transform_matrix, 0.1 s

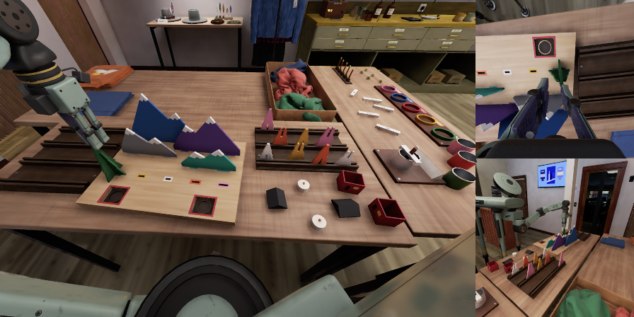R 690 179 1019, 0 0 -100, 54 84 0, 22. Base. Camera 229 -31 1308, 63 -27 -73, -39 -92 0
matrix: -0.842 0.540 0.003 0.690 0.540 0.842 -0.004 0.179 -0.005 -0.002 -1.000 1.019; gripper: 0.022
base: 0.000 0.000 0.000

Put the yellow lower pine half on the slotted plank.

matrix: -0.770 0.638 0.003 0.676 0.638 0.770 -0.004 0.133 -0.005 -0.002 -1.000 1.032
